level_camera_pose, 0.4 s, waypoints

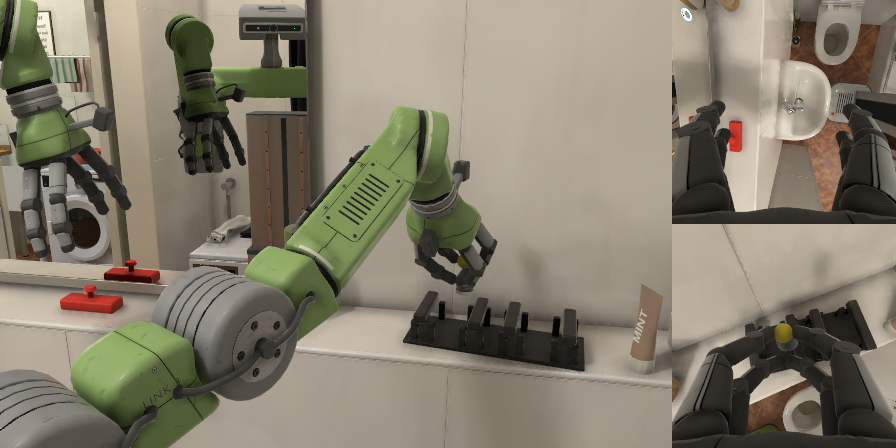R 175 295 815, 35 78 52, 84 -1 -55, 17, tips 18 -16 147, 18 16 146, -18 7 143, -18 -7 143. L -332 211 770, 24 97 6, -15 10 -98, 126, tips 18 74 147, 18 -74 147, -18 -74 147, -18 74 147. Camera 1626, 0 27 96, 100 1 0
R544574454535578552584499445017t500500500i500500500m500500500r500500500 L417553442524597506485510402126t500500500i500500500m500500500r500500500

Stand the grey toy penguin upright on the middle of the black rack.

R549576454536577552583499444002t500509497i500489496m500499500r500501499
